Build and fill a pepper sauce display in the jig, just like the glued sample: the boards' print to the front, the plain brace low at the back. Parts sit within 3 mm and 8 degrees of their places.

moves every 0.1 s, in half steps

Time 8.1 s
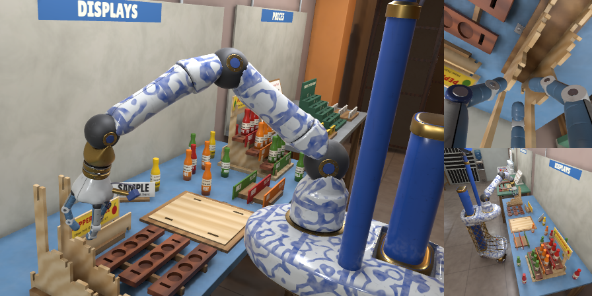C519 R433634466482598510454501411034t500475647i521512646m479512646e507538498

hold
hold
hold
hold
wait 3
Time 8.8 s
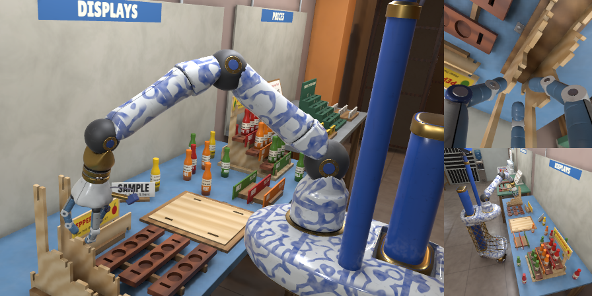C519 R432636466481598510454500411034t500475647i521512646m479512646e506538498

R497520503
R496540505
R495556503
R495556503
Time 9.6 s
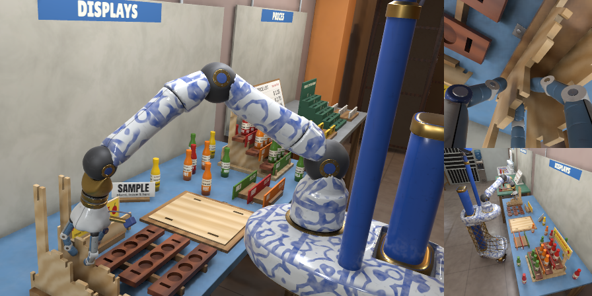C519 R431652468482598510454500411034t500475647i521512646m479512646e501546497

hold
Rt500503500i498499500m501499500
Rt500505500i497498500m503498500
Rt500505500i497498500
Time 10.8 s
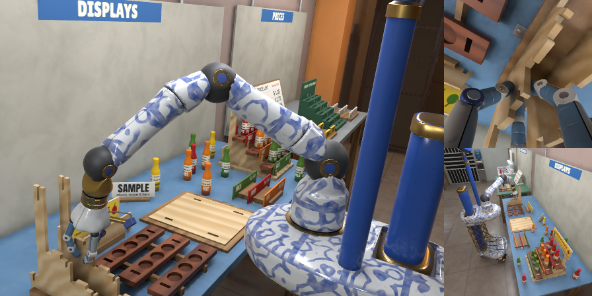C519 R431652468481598510454500411015t500486647i514509647m486509647e501546497

Rm504497500
Rm505497500
Rt500507497i493496497m506496496
Rt500517491i480489488m518489487
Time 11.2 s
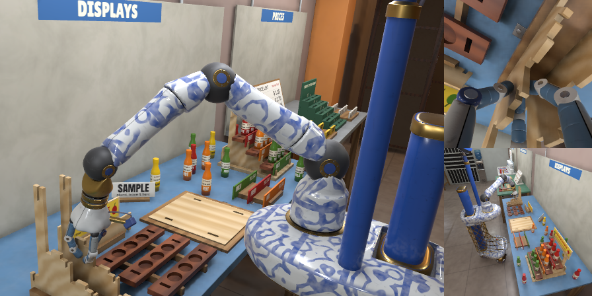C519 R431652468481598510454500411010t500486646i512508645m492507646e501546497

Rt500526484i471483478m526483476
Rt500527482i475483479m524481477
Rt500526483i480484482m522482480
Ri477484480m521482480
Rm521481481
Rm520481481
Rm524483478
Rt500525484
R501498498
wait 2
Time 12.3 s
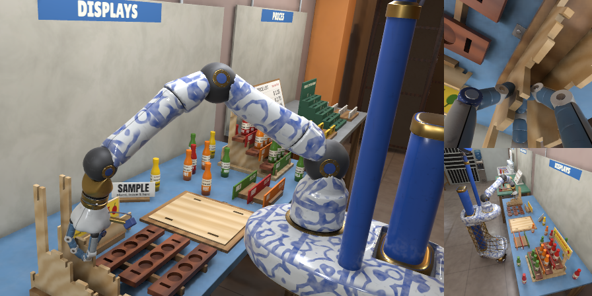C519 R431652467481598510454500411003t500487645i506506643m495506643e501546497

R500496500
hold
R500498500
R500488500
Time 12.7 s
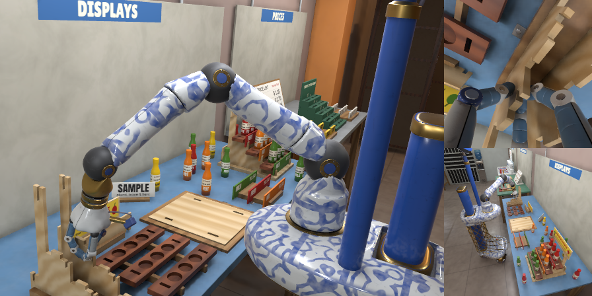C519 R431652467482598510454500411003t500487645i506506643m495506643e501546497

R500468500
R502454501
R502454501
R507462511e513480518
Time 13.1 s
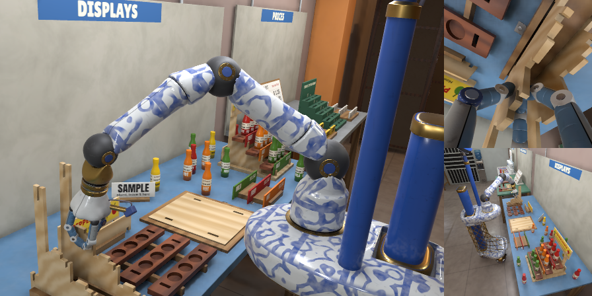C519 R431643468481598510454500411003t500487645i506506643m495506643e504542498

R516470528
R526474554
R536472576
R547470592
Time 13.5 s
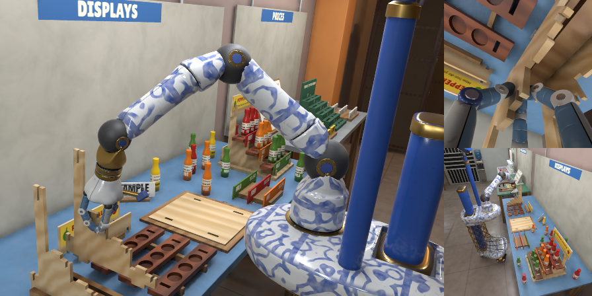C519 R437638480481598510455500411003t500487645i506506643m495506643e509535505

R549470599
R550472600
R549474601
R549476601
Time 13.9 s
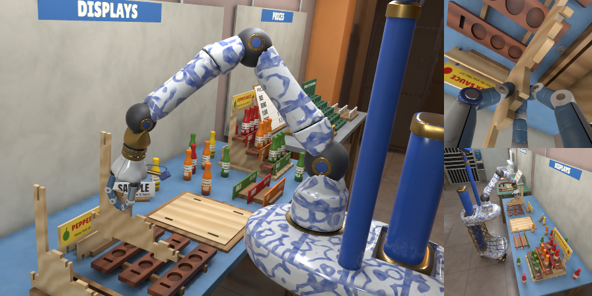C519 R447632501481598509455500411003t500487645i506506643m495506643e522526515

R548478603
R545482603
R545486606
R544492605
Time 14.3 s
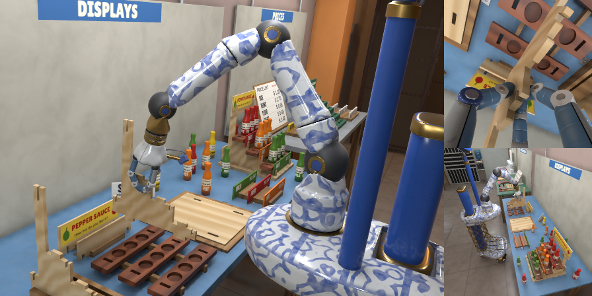C519 R457629522481598509455500411003t500487645i506506643m495506643e533520523

R544498605
R543508606e535502546
R543516606501500498500
R545520603
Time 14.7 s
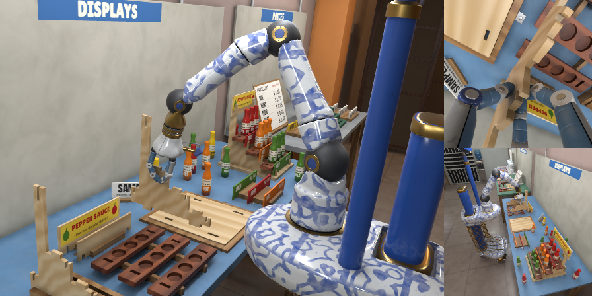C519 R466631544482598509455500411003t500487645i506506643m495506643e541520532

R548522600
R550522600
R553520600
R554518598
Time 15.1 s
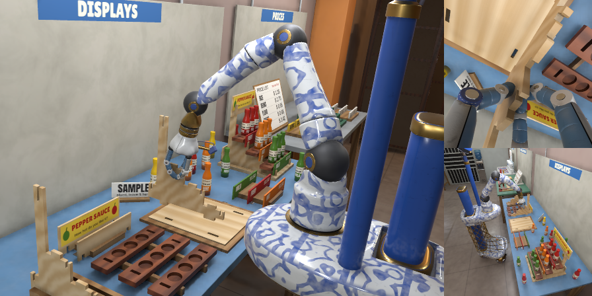C519 R476636565482598509455500411003t500487645i506506643m495506643e547522541

R557518598
R557518598
R557516598
R559516596
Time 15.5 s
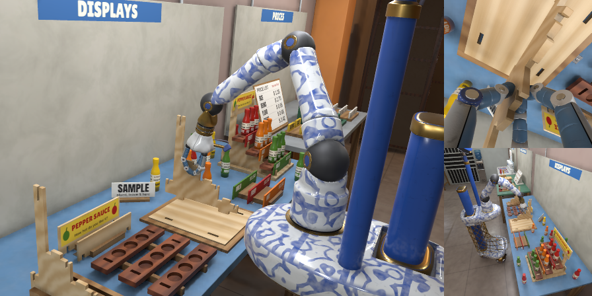C519 R488640585482598509455500411003t500487645i506506643m495506643e555526550

R560518595
R556518589
R550516579
R536516557e529528528
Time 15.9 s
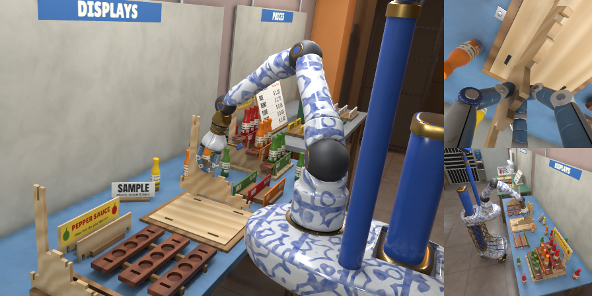C519 R499644603482598509455500411003t500487645i506506643m495506643e563532559

R522516533
R510512513
R502504504
hold
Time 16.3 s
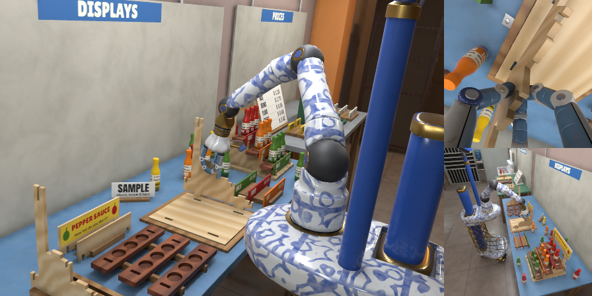C519 R501646606482598510455500411003t500487645i506506643m495506643e566536562

hold
hold
R498506499501502498500
R498512499504504498500
R498516499
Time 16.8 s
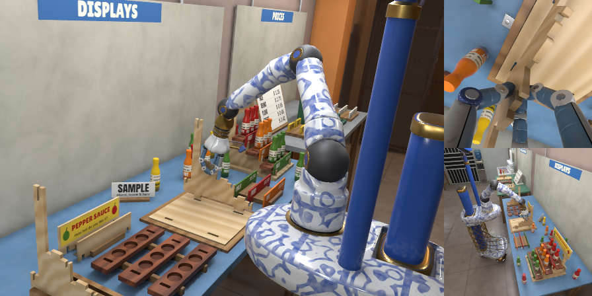C519 R500647606483598511453502411003t500487645i506506643m495506643e564536561

R500514500501502498500
R500514500
R500514500
R501518498
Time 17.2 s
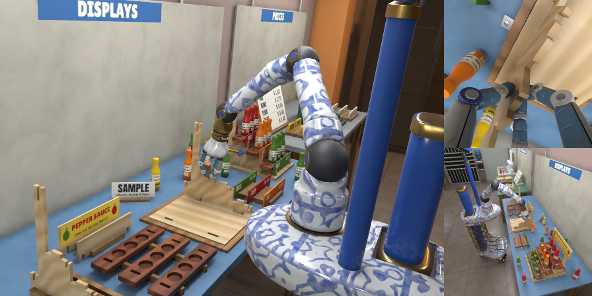C519 R500651606483598511453502412003t500487645i506506643m495506643e562537562

R501520498
R500514500
hold
hold
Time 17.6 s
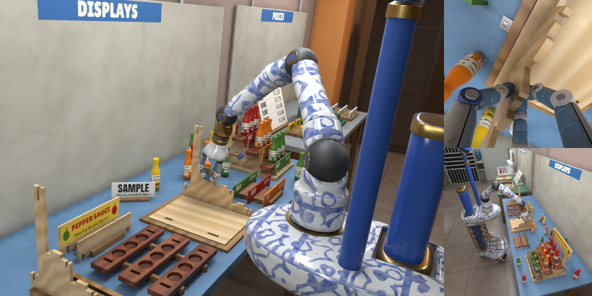C519 R500653606483598512453502412003t500487645i506506643m495507643e562538563

Rt500513493i488491491m513490490
Rt500499500i499500500m501500500
Ri501500500m499500500
Rt500499500i501501500m499501500
Rt500499499i501501499m499501499
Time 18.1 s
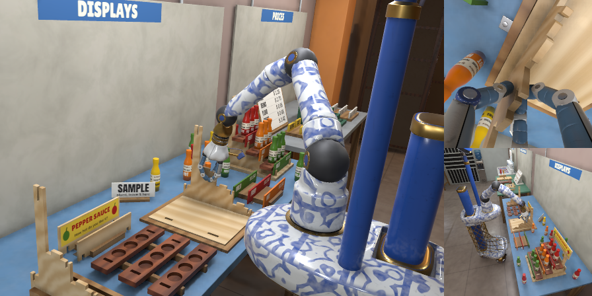C519 R500653605483598512453502412009t500485646i508508643m493508644e561538563

Rt500498500i502501500m498501500
Rt500493500i507503501m491503501
R500500500t500492501i509503503m490503502
Rt500495501i509502503m490503502
Ri506501502
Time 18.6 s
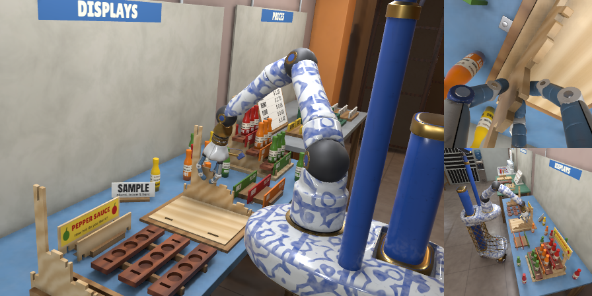C519 R500654606483598512453502412025t500477646i516511645m484511645e561538563

Ri504501501m496501501
hold
hold
R501478498
